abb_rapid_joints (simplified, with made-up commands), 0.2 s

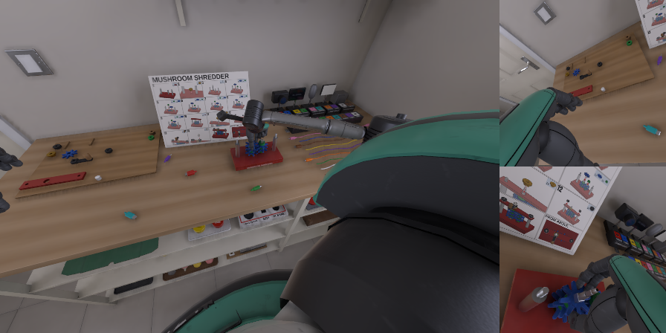R joints 42 66 -51 107 -148 84 -95, 492 -389 87, 1 -2 -100, 67 -74 2, 32, tips 15 22 124, 24 70 126, 6 68 125, -9 41 62, -21 39 56. L joints 53 41 -30 118 45 -104 42, 486 189 279, 0 0 -100, -100 0 0, 96, tips 15 12 123, 21 -106 124, 4 -106 125, -13 -107 122, -28 -104 102. Torso joints 351. Base. Head -37 46. Camera 79 -48 528, 53 -42 -74, -60 -80 2
T_ROB_R: MoveAbsJ [42.5,66.3,-51.0,107.0,-147.5,84.1,-95.0], v10, fine, tool0;
T_ROB_R: g_MoveTo 32.2;
T_ROB_R: Set_thumb [14.8,21.9,124.3];
T_ROB_R: Set_index [24.0,70.4,125.7];
T_ROB_R: Set_middle [5.8,67.8,125.1];
T_ROB_R: Set_ring [-9.5,40.9,62.2];
T_ROB_R: Set_little [-21.3,39.4,56.4];
T_ROB_L: MoveAbsJ [53.4,41.4,-30.1,118.1,44.5,-104.4,41.6], v10, fine, tool0;
T_ROB_L: g_MoveTo 96.0;
T_ROB_L: Set_thumb [15.1,12.0,123.1];
T_ROB_L: Set_index [21.1,-105.7,124.2];
T_ROB_L: Set_middle [4.0,-106.2,125.3];
T_ROB_L: Set_ring [-12.5,-106.9,121.5];
T_ROB_L: Set_little [-28.1,-104.4,102.2];
Set_torso [351.0];
Set_base [0.0,0.0,0.0];
Set_head [-37.1,46.0];

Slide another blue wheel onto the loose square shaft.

T_ROB_R: MoveAbsJ [42.4,66.3,-51.0,106.8,-147.5,84.0,-95.0], v10, fine, tool0;
T_ROB_R: g_MoveTo 36.1;
T_ROB_R: Set_thumb [14.8,19.9,124.3];
T_ROB_R: Set_index [23.8,72.1,125.7];
T_ROB_R: Set_middle [5.8,70.8,125.1];
T_ROB_R: Set_ring [-9.5,41.1,62.1];
T_ROB_R: Set_little [-21.1,39.3,56.3];
T_ROB_L: MoveAbsJ [53.4,41.3,-30.2,118.0,44.5,-104.4,41.6], v10, fine, tool0;
Set_base [-0.1,0.2,0.0];
Set_head [-37.2,45.8];
